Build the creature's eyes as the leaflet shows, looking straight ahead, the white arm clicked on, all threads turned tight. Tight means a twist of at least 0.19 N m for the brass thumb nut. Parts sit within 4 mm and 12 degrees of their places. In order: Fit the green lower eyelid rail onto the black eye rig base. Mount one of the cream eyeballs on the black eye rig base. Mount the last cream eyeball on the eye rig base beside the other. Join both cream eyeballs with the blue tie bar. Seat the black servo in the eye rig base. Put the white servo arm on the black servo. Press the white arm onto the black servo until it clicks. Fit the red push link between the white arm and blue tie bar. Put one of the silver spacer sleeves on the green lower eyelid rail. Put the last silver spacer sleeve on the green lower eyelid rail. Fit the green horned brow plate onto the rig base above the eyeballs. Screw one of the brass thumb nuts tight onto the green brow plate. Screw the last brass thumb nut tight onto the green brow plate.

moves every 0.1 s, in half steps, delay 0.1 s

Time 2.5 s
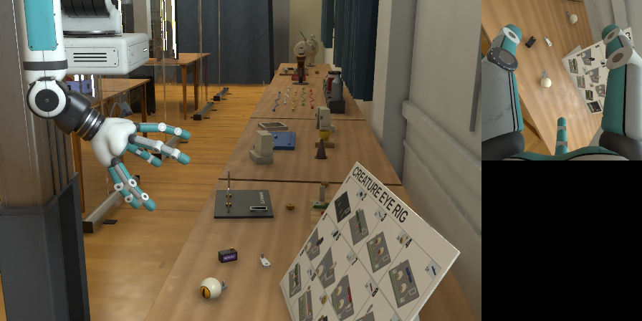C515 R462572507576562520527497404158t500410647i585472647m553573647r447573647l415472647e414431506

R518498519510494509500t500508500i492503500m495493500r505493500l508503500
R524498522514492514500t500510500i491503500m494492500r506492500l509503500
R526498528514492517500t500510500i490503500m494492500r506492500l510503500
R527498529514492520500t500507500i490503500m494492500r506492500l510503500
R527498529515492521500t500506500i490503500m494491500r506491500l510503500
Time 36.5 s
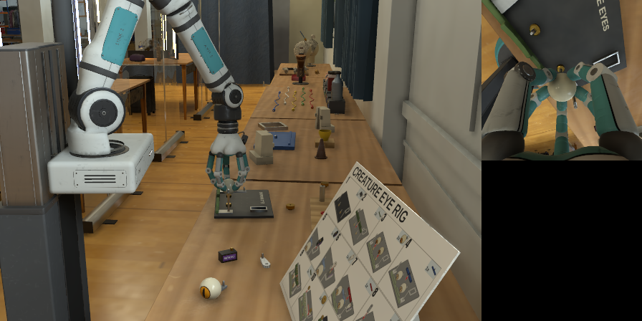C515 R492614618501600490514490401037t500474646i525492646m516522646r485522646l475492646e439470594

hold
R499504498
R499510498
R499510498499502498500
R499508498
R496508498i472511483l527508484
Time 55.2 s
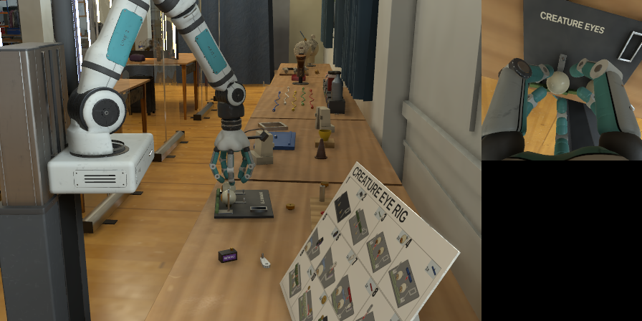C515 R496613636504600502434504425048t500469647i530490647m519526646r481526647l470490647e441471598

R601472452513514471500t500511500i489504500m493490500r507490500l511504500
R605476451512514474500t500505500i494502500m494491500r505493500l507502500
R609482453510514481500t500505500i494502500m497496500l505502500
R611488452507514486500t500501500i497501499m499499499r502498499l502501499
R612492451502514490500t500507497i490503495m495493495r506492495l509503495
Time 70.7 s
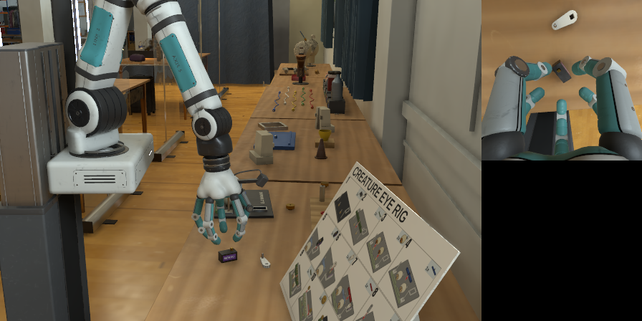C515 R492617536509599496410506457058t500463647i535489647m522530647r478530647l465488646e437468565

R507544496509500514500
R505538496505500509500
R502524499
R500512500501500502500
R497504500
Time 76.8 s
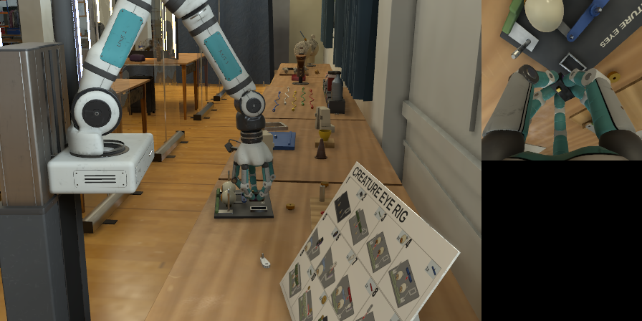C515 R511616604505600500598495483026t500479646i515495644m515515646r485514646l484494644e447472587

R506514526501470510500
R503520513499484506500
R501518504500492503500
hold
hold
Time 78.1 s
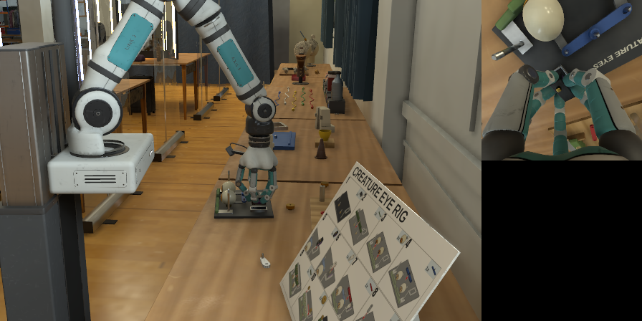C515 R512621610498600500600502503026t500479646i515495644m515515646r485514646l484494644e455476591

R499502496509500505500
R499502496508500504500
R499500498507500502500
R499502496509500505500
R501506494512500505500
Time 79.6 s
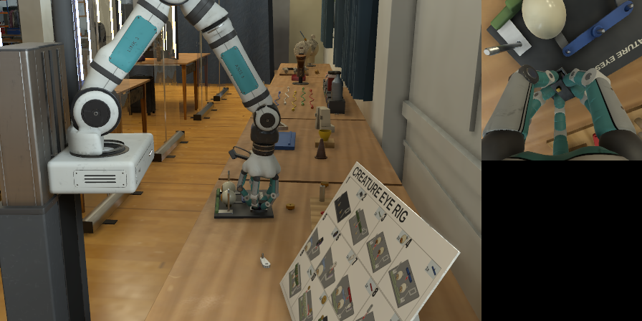C515 R513624609493599509600506504026t500479646i515495644m515515646r485514646l484493644e460478589

R497506503489500493500
R497504503493500495500
R497502500496500498500
hold
hold
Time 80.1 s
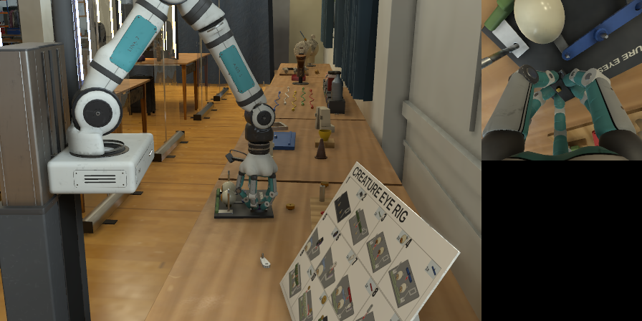C515 R513625609498600500600502503026t500479646i515495644m515515646r485514646l484493644e459478593

Rt500508496i494499497m492495496r509495496l506498498
Rt500501500i499500500m500499500r501500500l501500500
Rt500499500i501500500m500501500r500501500l499500500
Rm500502500
Rt500500499i500499499m500502500r500502500l499499499
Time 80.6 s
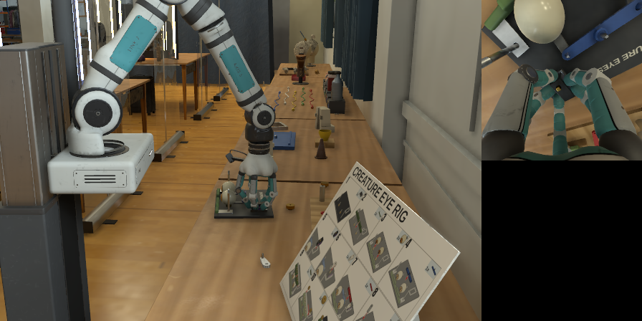C515 R513625609498600499600502503028t500476647i517496645m516514645r484514646l483494645e459478593

Rt500500499i501499499m500502500r500502500
Rt500496499i505497500m502506500r498506500l495498500
Rt500491500i513495501m504512501r496512501l489497502
Rt500491500i513495502m505515501r495515501l488497502
Rt500495501i509497502m504514502r496515502l491498502
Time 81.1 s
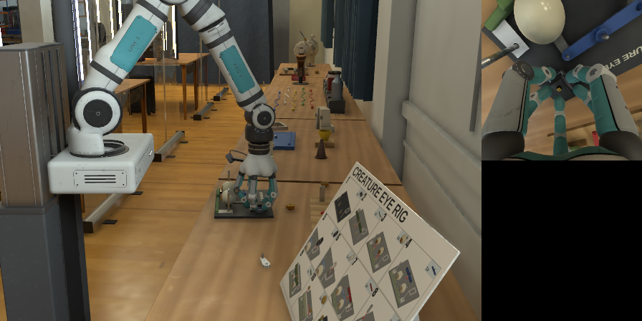C515 R512625609498600499600502503040t500470646i525492645m518520645r482520645l476491645e459478593

Rm503511502r498509501
Rm500502501r501500501
Rm499497500r501496500
Rm498495500r501496500l499500500
hold
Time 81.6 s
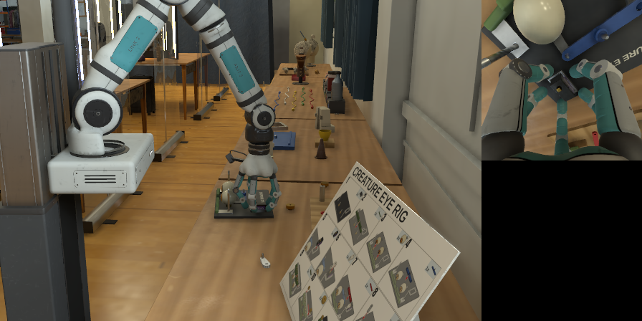C515 R513626609498600499600502503053t500467647i531490646m521529646r480528647l470490646e459479593

Ri501500500r501499500
hold
R499490498
R499476498
R498460491500494497500t500504500i497501500m498497500r502497500l503501500
R497448481501484492500t500508500i494502500m496494500r504495500l506502500
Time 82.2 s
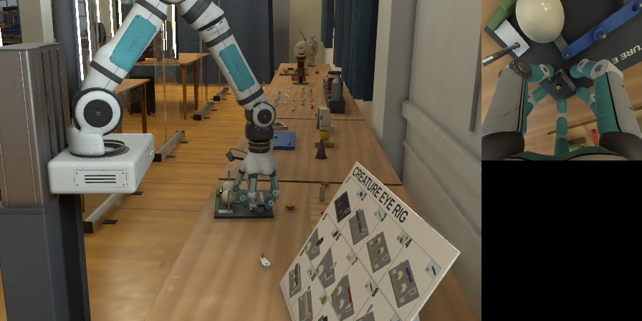C515 R513623610498600499600502503050t500467647i531490646m519527647r481527647l469490646e457477592

R496450470500470484500t500510500i491503500m495492500r506492500l509503500
R494464455499458480500t500511500i489503500m494491500r506491500l510503500
R492474447496452477500t500506500i489503500m493490500r507490500l511504500
R494478445495450475500t500506500i495501500m497495500r503495500l505502500
R494480443492448475500t500504500i495502500m497495500r503495500l505502500
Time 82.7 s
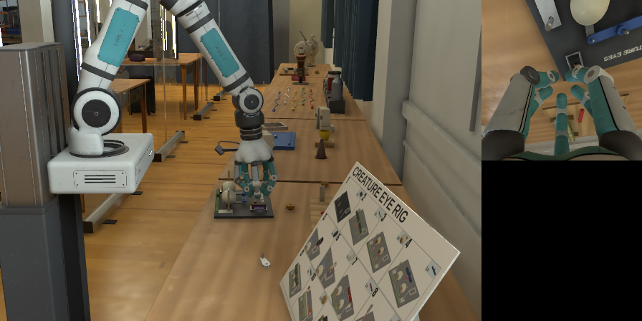C515 R512612600514599501593487534025t500480647i520493647m512517647r488517647l480493647e443470585

R493482438488446479500t500504498i496501498m497496498r503497498l504501498
R493484435483444483500t500507496i490503495m493491495r507491495l510503495
R496488436480442485500t500501500i499500500m499499500r501499500l501500500
R495492434477440491500t500503499i496502498m497496498r503496498l504501498
R494494430472438495500t500507497i491503495m494492494r506492494l509503495
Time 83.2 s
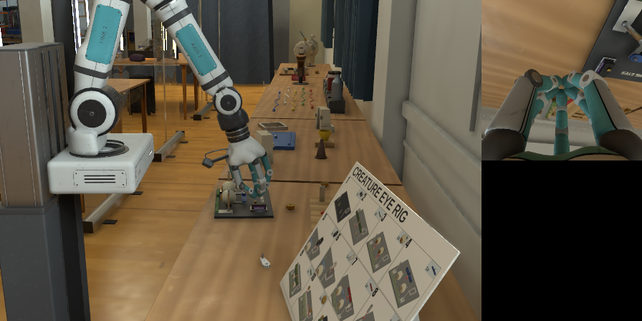C515 R511608584532595501560479577008t500487645i512496644m507509645r493510645l488496644e432466579

R497496427470436499500t500498501i502500502m502503501r498502501l498500502
R495498426470436502500l496499503
R495500426470436504500
R495500426470434507500
R495498426471434509500
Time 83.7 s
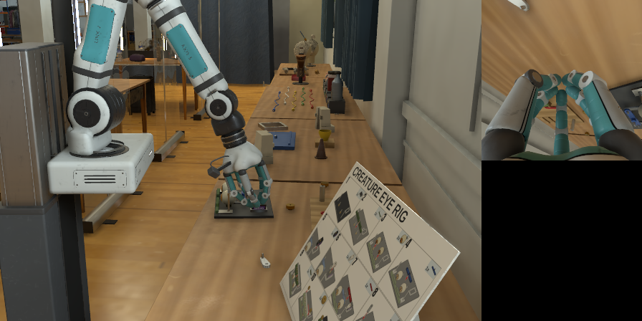C515 R510607564533594496504503600014t500485646i514496647m509512646r491512646l486495646e431466576

R495498426473436512500
R495500429476436515500
R496498430479438515500
R497504437483444514500
R501520448487454513500
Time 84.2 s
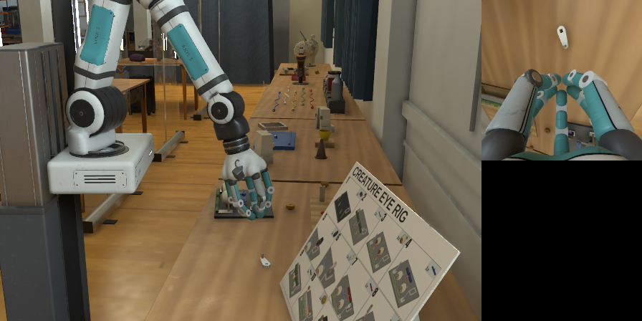C515 R509607545526596492445521581015t500484646i514496647m509513646r491512646l486495647e434467571

R505530462491468510500
R506530479494484505500
R504524492497494500500
hold
R499502498
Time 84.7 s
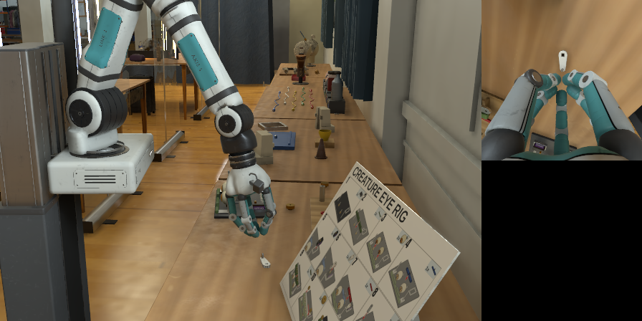C515 R511614536521597491425522562015t500484646i514496647m509513646r491512646l486495647e443470565

hold
hold
R502504499501500504500
R504514499503500510500
R506522498507500515500
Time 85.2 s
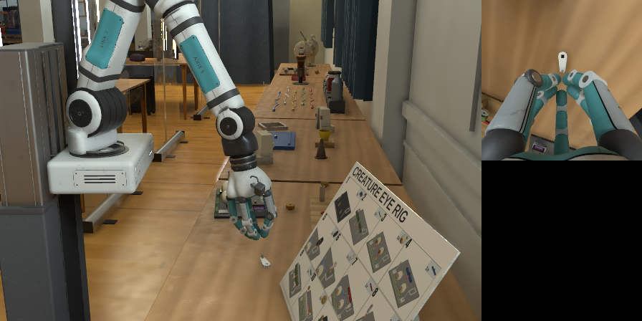C515 R511616536519598492424520562015t500484646i514496647m509513646r491512646l486495647e444471564

R509526495508500516500
R509528495508500516500
R509530495508500516500
R507530496506500513500
R503530497503500510500
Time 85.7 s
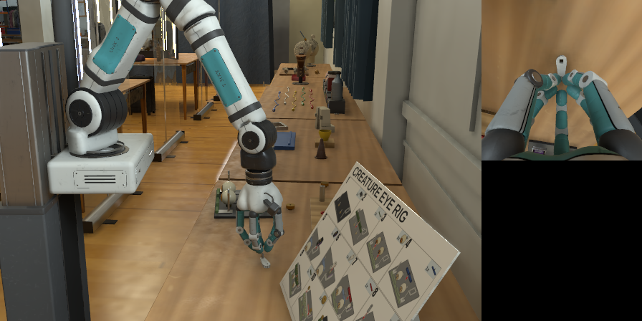C515 R513624535503600499422503563015t500484646i514496647m509513646r491512646l486495647e456478559

R500522500
R500512500
hold
hold
R496504501i501499500
R497504503t500501500i499500500m499499500r501499500l502501500
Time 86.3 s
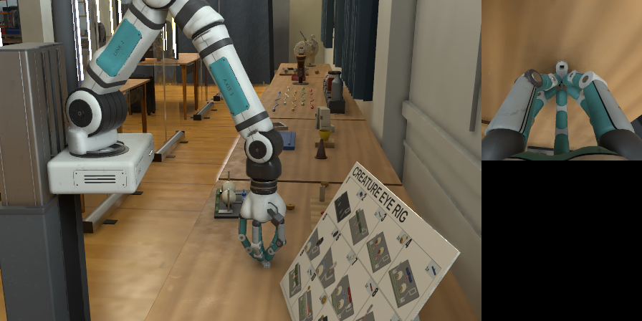C515 R514628535500600500422500563015t500485646i514496646m509513646r491512646l486495647e461481557

Rt500504500i496501500m497497500r503497500l505502500
R496504501
R496504501t500503501i497501501m497496500r503496500l506502500
Rt500503501i497500501m497495500r502497500l506502500
Rt500504501i496500501r500500499l508502502
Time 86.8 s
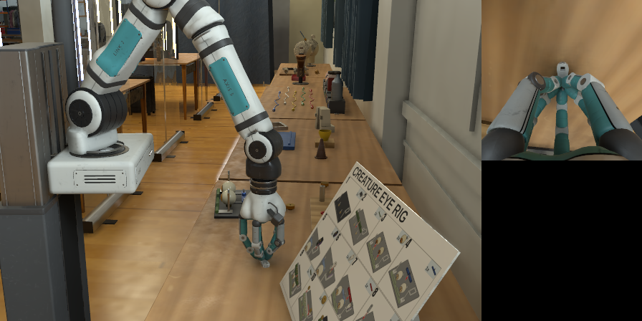C515 R514628535500600500422500563008t500489646i510498646m507511647r493510647l489497648e461481557

Rt500505500i494501502m500499499l508502500
Rt500503499i493501502m498496498r502497498l508502498
Rt500505496i494501495m496491495r505492496l511503492
Rt500507495i492501492m493489494r507489495l514503491
Rt500508495i492501491m493490493r507489494l515503490
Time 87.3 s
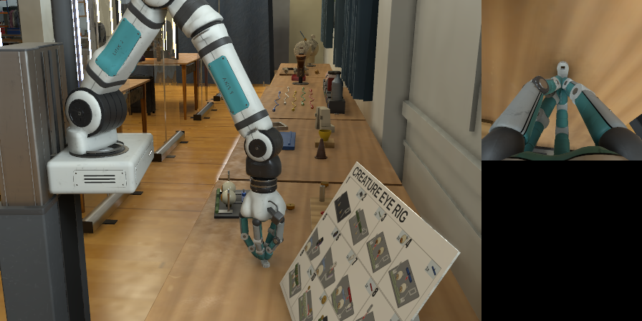C515 R514627535500600499422501563006t500490648i507500649m506509647r493510647l491499651e460481558

R496502501l514503491
R496494501i491501494
R496480501500502497500
R496466501499502493500i492503495m493493495r506493495l512506492
R493458501497500490500l512507492
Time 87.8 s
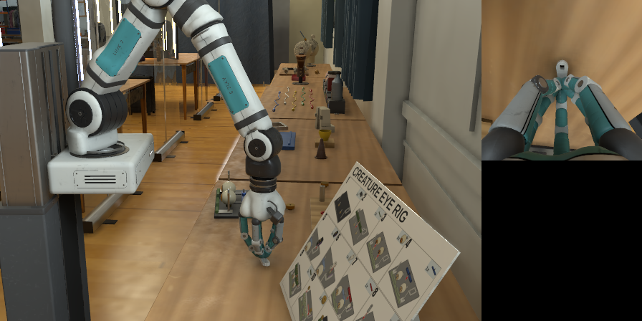C515 R513626535501600500423501563001t500492646i507498646m506506646r494507646l493497649e459480558

R491460502494500489500
R493468504494500489500
R494478502496500493500
R497488500499500496500
hold
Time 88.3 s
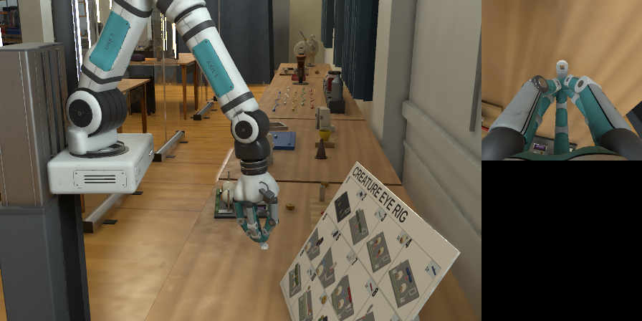C515 R512617536510599496423510563001t500492646i507498646m506506646r494507646l492497649e449474562

hold
R497500500
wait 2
Rt500505497i492504495l512507492
R498498501
hold
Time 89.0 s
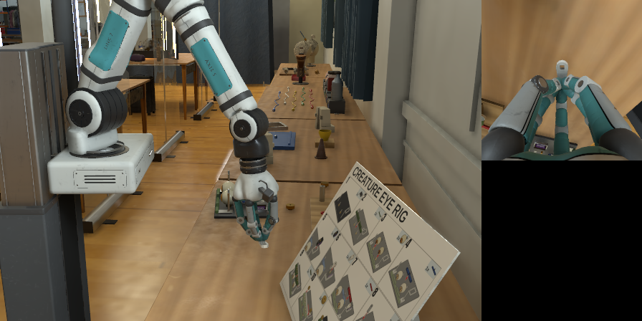C515 R512617535511599496423511563001t500492646i507498646m506506646r494507646l492498649e449473562

hold
R497500500
hold
R497498503502504499500m492493494l511507493
R497496505500512497500
R496494511502524496500
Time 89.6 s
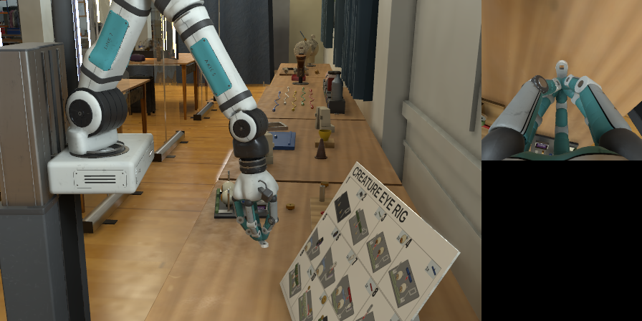C515 R512617536511599496425511565001t500493646i507498646m505506646r494507646l492498649e449473563

R495494519505536493500
R495492525505546491500
R492490530508558488500
R493488535511566488500
R493490535513568487500
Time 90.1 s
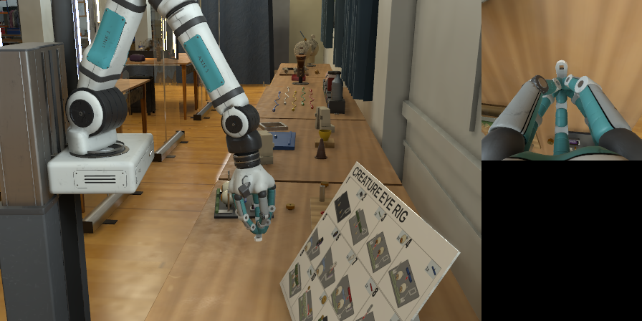C515 R511615543517598495461511591001t500493646i507498646m505506646r494507646l492498649e445471566

R493490535514568488500t500504498r506492494
R493490535515566490500
R493492535515566490500
R491492536518568490500
R493492535519568489500
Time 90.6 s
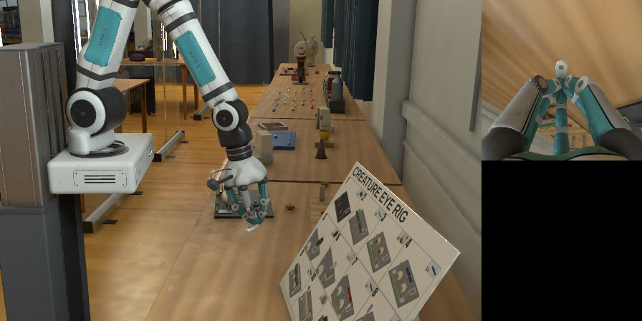C515 R510613553524597495524499597001t500492646i507498646m505506646r494507646l492498649e439468571

R493494535519568492500
R493494535520568493500
R494494536522568492500
R494494536523568494500
R493494535523568496500m492493494l510508493
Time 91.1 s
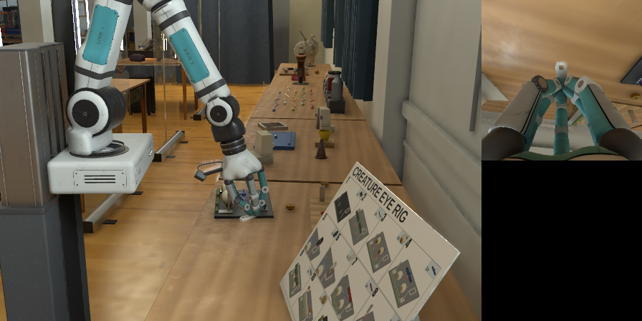C515 R508611563529596496577480561001t500492646i507498646m505506646r494507646l492498649e434467574

R494496534523568496500
R494498536523568496500
R494498536523568499500
R493498535524566501500
R494498534524566501500
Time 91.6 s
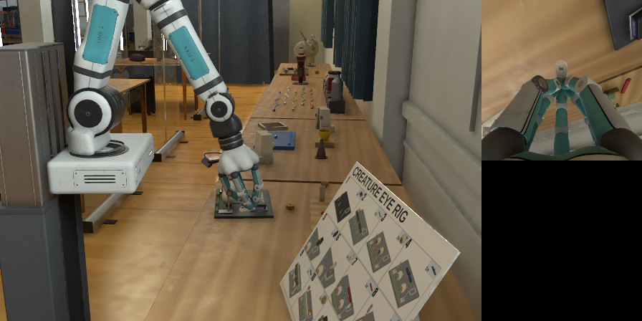C515 R507610573529596497596471497001t500492646i507498646m505506646r494507646l492498649e432466577

R495498535525568502500
R494498536524568504500
R493498535522568505500
R494498534521568506500
R495500535519568507500
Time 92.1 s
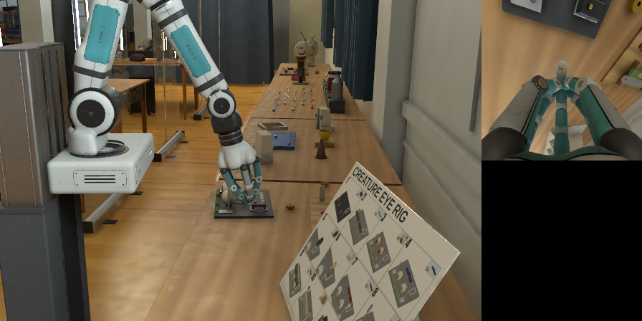C515 R505610583525597501573481435001t500492646i507498646m505506646r494507646l492498649e431466579

R495500535518568506500
R493500535516568507500
R494498534516568510500i493505495l511507493
R494498534516568510500
R494498534513566510500
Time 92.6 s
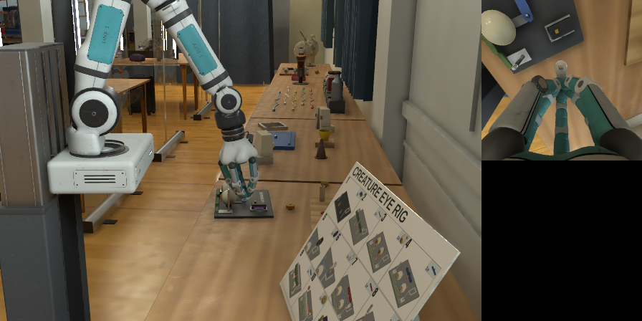C515 R504610593518598502519498402001t500492646i507498646m505507646r494507646l492498649e433466582

R496498532512566511500
R496498532510566512500
R496498532509566514500
R494498531506566513500
R494500531504566515500
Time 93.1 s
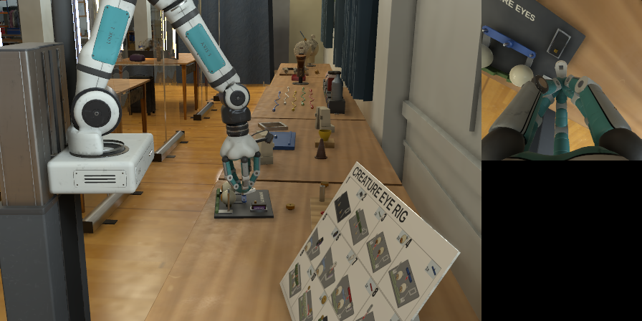C515 R502610602508600502457505410001t500492646i507498646m505507646r494507646l492498649e436467584

R495502528503558513500
R496506524502548509500
R496514517501534504500
R496520508501520504500
R497518503500510503500
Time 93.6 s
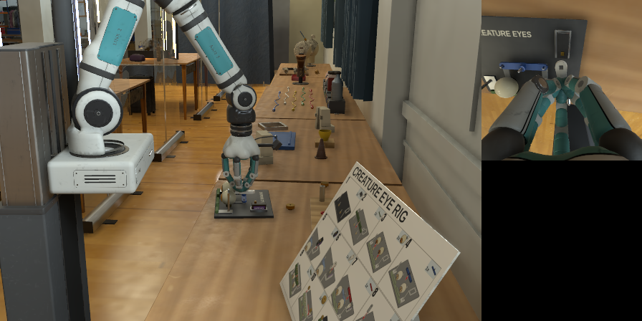C515 R501613609500600502421501438001t500492646i507498646m505507646r494507646l492498649e441469588

R499508498
hold
hold
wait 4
R500498497
Ri493505495r507492494l510506494
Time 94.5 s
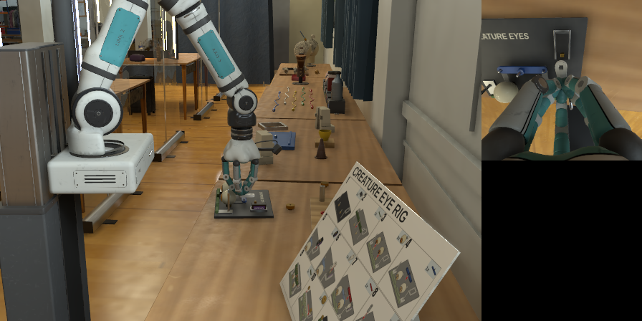C515 R501615609499600502420500440001t500492646i507498646m505507646r494507646l492498649e444470589

hold
hold
R499498498501500502500
R500500497503500503500
R505500496505502503500
R507500496508502506500
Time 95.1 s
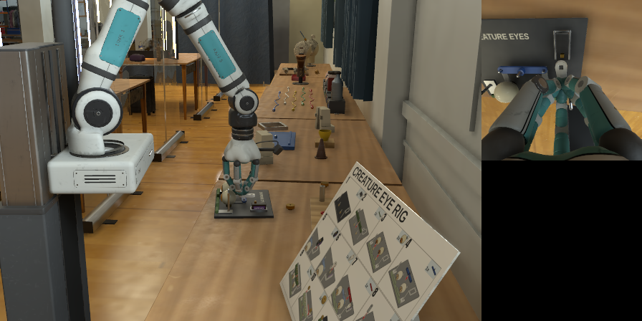C515 R501615609498600502420500440001t500492646i507498646m505507646r494507646l492498649e445471589

R508502494509502511500
R509502492509502511500
R511500494509502511500
R507500496508502509500
R505500496505500506500
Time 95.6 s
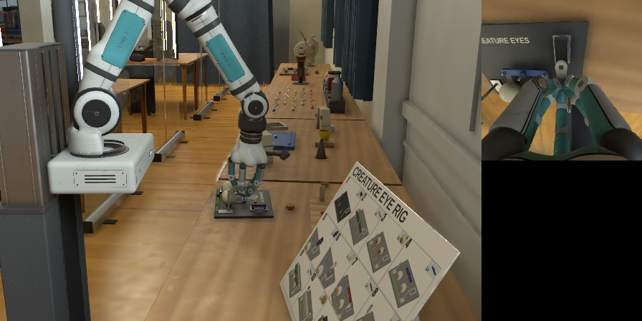C515 R504616609489599510419497442001t500492646i507498646m505507646r494507646l492498649e450473587

R502500496504500505500
R501502494506500508500
R502504496508500509500
R502504496505500506500
R499504498
